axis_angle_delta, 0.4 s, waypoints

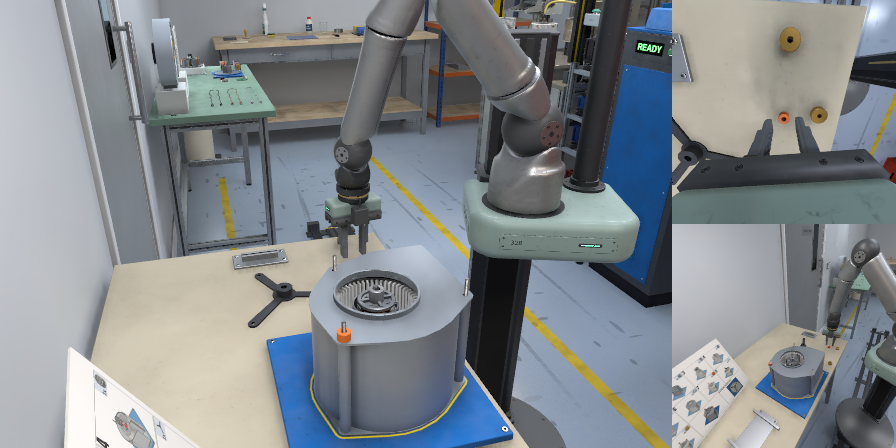R 95 -352 39, 0 0 -100, -49 87 0, 32. Base. Camera 1136 -239 586, -90 -13 -42, -13 99 -2

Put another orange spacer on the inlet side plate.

position: 0.0 -0.1 -2.5
base: 0.0 0.0 0.0
